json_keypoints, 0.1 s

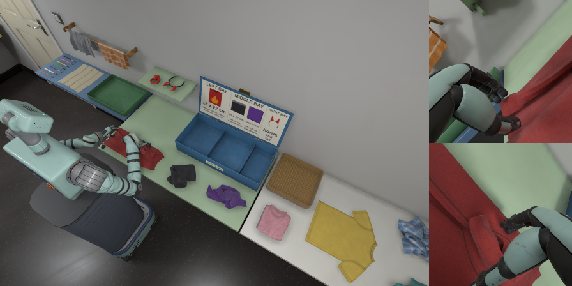R 400 -94 44, -25 -1 -97, 97 -1 -25, 81, tips 13 -11 103, 18 89 104, 3 89 106. L 416 187 33, 50 1 -86, -86 0 -50, 33, tips 13 -17 105, 18 -62 106, 3 -62 106. Base. Camera -81 -924 1385, 48 28 -83, 51 -86 1
{"right": {"points": [430.1, -93.2, 160.1, 350.9, -93.6, 56.9, 448.2, -94.3, 31.3], "thumb": [12.8, -10.7, 103.2], "index": [17.9, 89.0, 104.3], "middle": [3.2, 89.5, 105.5]}, "left": {"points": [355.8, 186.2, 136.1, 393.5, 187.1, 19.2, 439.3, 187.0, 45.9], "thumb": [12.8, -16.6, 104.7], "index": [18.0, -62.5, 105.7], "middle": [3.2, -62.0, 105.5]}, "base": [0.0, 0.0, 0.000]}

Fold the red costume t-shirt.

{"right": {"points": [419.2, -93.7, 159.5, 339.6, -93.8, 56.6, 436.8, -94.4, 30.6], "thumb": [12.8, -10.1, 103.3], "index": [17.8, 88.9, 104.3], "middle": [3.9, 89.4, 105.5]}, "left": {"points": [355.7, 186.2, 135.6, 393.6, 187.0, 18.7, 439.1, 187.0, 45.4], "thumb": [13.0, -16.8, 104.7], "index": [17.9, -62.5, 105.7], "middle": [3.3, -61.6, 105.5]}, "base": [-0.1, 0.0, 0.000]}
